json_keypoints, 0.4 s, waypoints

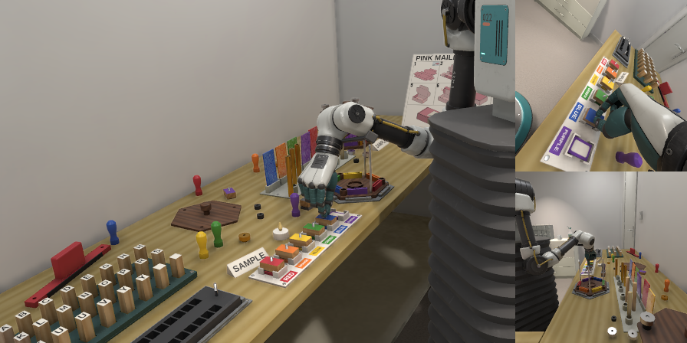R 373 -180 44, 1 0 -100, 70 71 1, 0, tips 16 38 122, 17 52 123, 6 44 65, -10 41 58, -21 40 52. Base. Camera 689 934 546, -14 -94 -32, -98 18 -10
{"arm": {"points": [371.5, -180.6, 163.8, 366.1, -187.3, 43.7, 380.2, -173.1, 43.9], "thumb": [15.6, 37.6, 122.4], "index": [16.9, 52.4, 123.4], "middle": [6.4, 44.0, 65.1], "ring": [-9.6, 40.7, 57.6], "little": [-21.3, 40.4, 52.3]}, "base": [0.0, 0.0, 0.000]}

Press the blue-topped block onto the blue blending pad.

{"arm": {"points": [371.6, -181.6, 160.4, 364.2, -188.5, 40.4, 378.3, -174.3, 40.4], "thumb": [15.6, 36.1, 122.2], "index": [16.9, 53.1, 123.2], "middle": [6.4, 44.1, 64.9], "ring": [-9.7, 40.8, 57.4], "little": [-21.1, 40.9, 51.6]}, "base": [0.2, 0.1, 0.000]}
